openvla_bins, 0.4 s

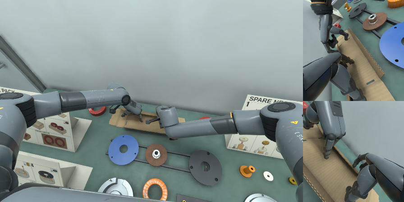R 51 109 784, 2 64 77, -7 -76 64, 40, tips 17 9 116, 27 86 117, 6 44 75, -13 40 67. L -110 95 802, -22 56 80, -97 -19 -13, 69, tips 17 13 122, 29 -103 124, 6 -44 75, -13 -40 67. Base. Head 6 52. Camera 718, 0 -62 -79

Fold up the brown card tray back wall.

128 128 128 128 128 128 65 128 129 127 128 128 128 128 128 128 128 128 128 128 128 128 128 128 128 178 128 128 128 128 125 127 128 128 128 128 128 128 128 128 128 128 128
